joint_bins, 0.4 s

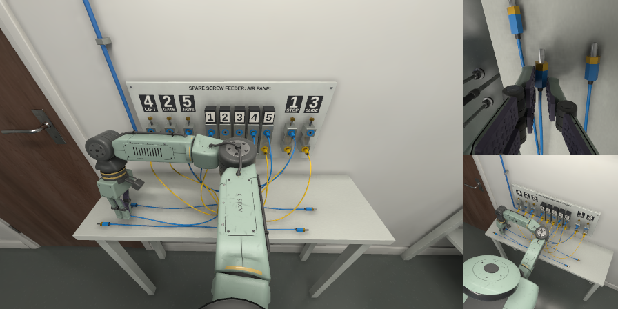R joints 8 96 -88 95 107 -89 7, 590 359 40, -19 6 -98, 97 -15 -20, 11. Torso joints 593. Base. Head 0 38. Camera 243 0 556, 79 0 -61, 0 -100 0

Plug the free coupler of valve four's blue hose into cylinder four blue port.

144 163 144 130 146 124 207 0 128 128 128 128 128 128
